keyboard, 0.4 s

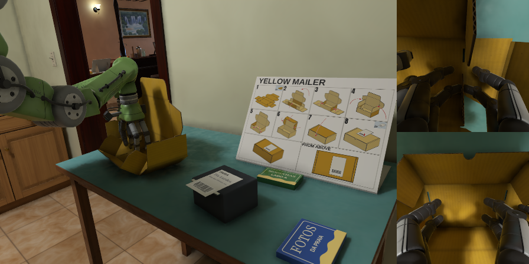R -243 316 932, 1 100 1, -59 -1 81, 79, tips 18 -48 146, 18 47 147, -18 46 147, -18 -48 147. L -288 347 1049, 2 100 1, -58 0 81, 32, tips 19 25 146, 18 -24 146, -18 -6 140, -18 7 140. Base. Camera 388, -2 29 96, 100 8 0

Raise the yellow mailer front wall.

R> a80 r6 s41 L> z2
